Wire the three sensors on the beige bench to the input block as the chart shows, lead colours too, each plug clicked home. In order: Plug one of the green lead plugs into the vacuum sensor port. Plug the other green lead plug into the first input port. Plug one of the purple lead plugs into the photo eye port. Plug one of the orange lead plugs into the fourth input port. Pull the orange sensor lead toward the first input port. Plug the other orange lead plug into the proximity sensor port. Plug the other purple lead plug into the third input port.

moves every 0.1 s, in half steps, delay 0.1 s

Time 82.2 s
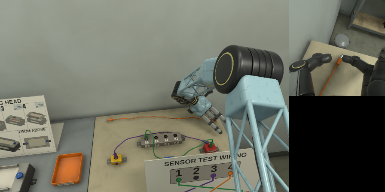C544 R589705426569571510528486405027t500474658i530625657m500524660r470622659e559570343

hold
hold
hold
hold
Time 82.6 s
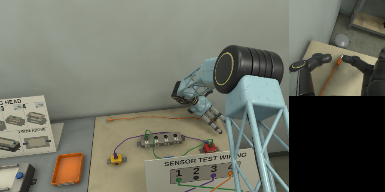C544 R589705426569571510528486405027t500474658i530625657m500524660r470622659e559570343

hold
hold
hold
hold
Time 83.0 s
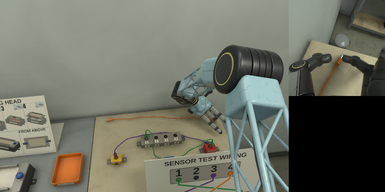C544 R589705426569571510528486405027t500474658i530625657m500524660r470622659e559570343

hold
R500512484500504500500t500499500m500501500
R500526470500506500500
R500536472500506500500
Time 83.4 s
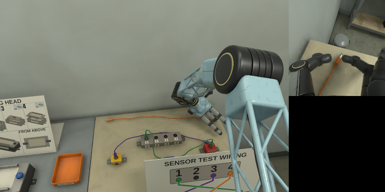C544 R589706424569571509526486405027t500474658i530625657m500524660r470622659e559571343

R500538484500506500500
R501532494
R500522498
R500508500
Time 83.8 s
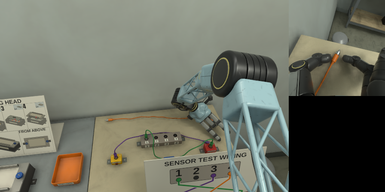C544 R589713421570571506523486404028t500473658i530625657m500525660r470622659e559575344

hold
R498504500t500502500m500498500r500502498
Rt500505500m500495500
hold
Rm500495500r500503497
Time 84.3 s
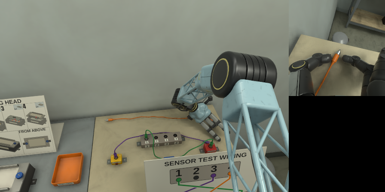C544 R589714421570571507523486404025t500475657i530625657m500523660r470622660e559576345

Rt500503501m500495500
R500502498m500495500
Rt500503501m500495500
Rt500503500m500495500
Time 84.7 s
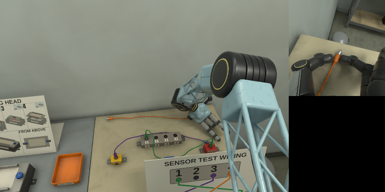C544 R589714421570571507523486404016t500478658i530625657m500517660r470621660e559576345

Rt500501500m500501500
Rt500505496i500498501m500490494r500502498
Rt500512493i500495504m500480487r500498501
Rt500517490i500492507m500473481r500495504
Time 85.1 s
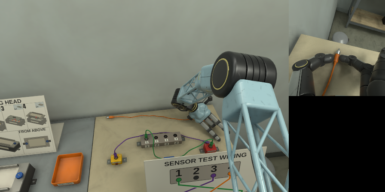C544 R589714421570571507523486404011t500480657i530624658m500515660r470621661e559576345

Rt500514492i500492506m500478486r500492506
Rt500516490i500492506m500475483r500492506
Ri500492506r500493506
Rt500519489i500492505m500472482r500493505
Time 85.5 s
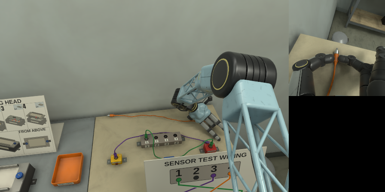C544 R589714421570571506523485404008t500482657i530615665m500513659r470615665e559576345

Ri500492505
Ri500492505m500472481
Ri500492505r500492505
Ri500492504m500471479
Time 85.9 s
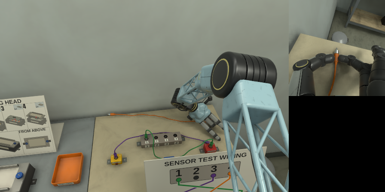C544 R589714421570571506523485404007t500482658i530606671m500513660r470614666e559576345

hold
hold
R502496502507504509500i500496501r500492505
R502488500509506522500
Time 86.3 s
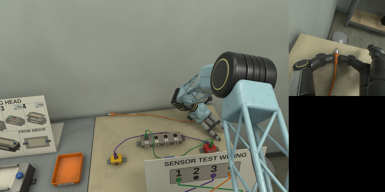C544 R589714421570571506523485404007t500482658i530598675m500513660r470614666e559576345

R504480499511508534500
R505474497512508544500r500492505e580438461
R507470495511506548500r500492505e585436454
R505470493511504548500r500492505
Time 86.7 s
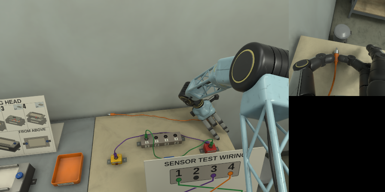C544 R589711421553584507521495402007t500482658i530594676m500512660r470607670e571567340

R505470491507502548500r500493504
R505470491505500547500
R506470489504500545500
R504468486502498545500
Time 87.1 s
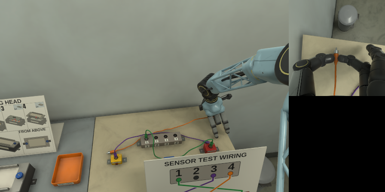C544 R589705419524596511519506402006t500482658i530594676m500512660r470599675e591559330

R503466482500496544500
R505464480498494544500
R503458476495492546500
R501448468491490549500
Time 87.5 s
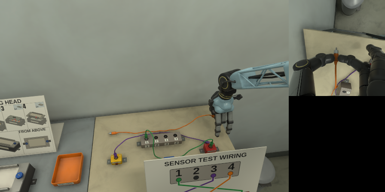C544 R589698415495599511518511402006t500482658i530594676m500512660r470598675e614560318

R500436462488490553500
R497422453484490556500
R492416446480488558500
R491424448478488553500e569584459
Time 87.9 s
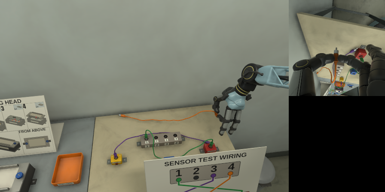C544 R588686407461592501521510403006t500482658i530594676m500512660r470598675e635571305

R490440454477488547500e558604474
R493460465478490539500e542604488
R493476477482492530500e525588498
R494490487489494519500e512558502
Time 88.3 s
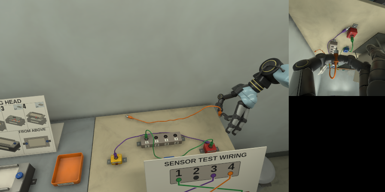C544 R586672397435574485525503403006t500482658i530594676m500512660r470598675e647588298

hold
R500498498t500518488i500499501m500474482r500498501
Rt500515490i500497502m500479486r500497501
Rt500511492i500494503m500484490r500495502
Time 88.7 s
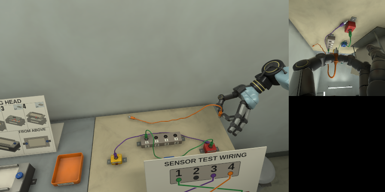C544 R585671395430568480528500404006t500482658i530594676m500512660r470598675e649595298

Rt500509494i500496502m500487493
Ri500499500r500497501
R498502500i500503499
Rm500487492r500500499
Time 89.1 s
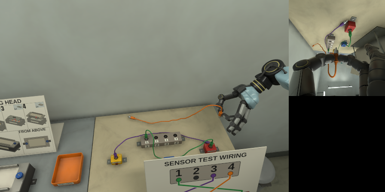C544 R585671395430568480528500404006t500482658i530590678m500512661r470594677e649595298

hold
hold
hold
R484484496503508496500i500501499r500501500e514492476
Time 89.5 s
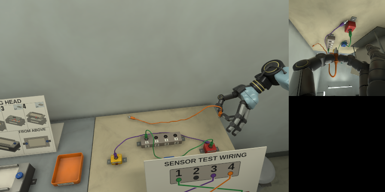C544 R585671395430568480528500404007t500482658i530593677m500512661r470593676e649595299

R465468491505518491500e524482459
R445448486508526487500t500510494m500486491e533478440
R433438486510532485500t500512493m500483489e534476434
R425432485512538484500t500514491m500480486e528458433
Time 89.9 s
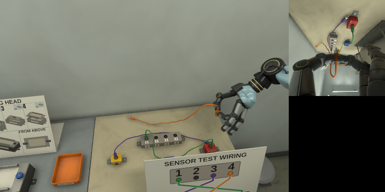C544 R579665394432573490517502401006t500482658i530594676m500512661r470594676e653592292

R422426483515542482500t500516489m500476483e519446440
R422426481515540482500t500518488m500474481e511446449
R426432479514538484500t500519487m500472479e501446462
R432440482511534494500t500521487m500471479e498454471
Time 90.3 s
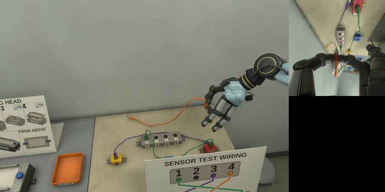C544 R563651392443581515490511401006t500482658i530594676m500512660r470594676e657582280

R438448485507524505500e501476482
R457464490500506516500e512534498
R478482497493486523500
R492494503488474527500
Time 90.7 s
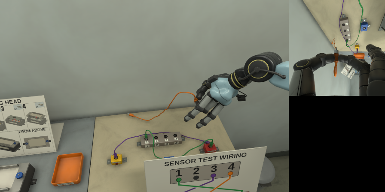C544 R550640389446579528473516405006t500483659i530594676m500512661r470594676e657577276

R493498505484468526500
R491498505484466526500
R493498505486468524500
R497500504487474518500
